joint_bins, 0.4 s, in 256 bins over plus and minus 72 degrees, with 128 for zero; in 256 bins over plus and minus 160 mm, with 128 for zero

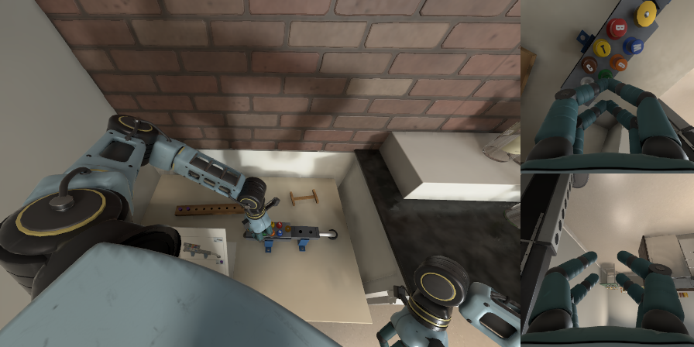R joints 58 66 -94 126 88 -100 136, 190 -269 1063, -61 -20 -76, 31 -95 0, 26, tips 18 -21 131, 19 21 131, -19 20 131, -19 -21 131. L joints 67 54 -109 121 -117 60 -38, 308 151 980, -7 -14 -99, -37 -92 16, 0, tips 18 4 129, 19 -4 128, -19 -5 130, -19 3 130. Torso joints 925. Base. Camera 115 36 1617, 52 31 -80, 50 -86 0

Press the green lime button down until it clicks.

128 128 128 128 128 128 128 59 128 128 128 128 128 128 128 128 128 128 128 128 130 118 128 132 117 145 147 0 128 128 128 128 128 128 128 128 128 128 128 128 128 128 128 128
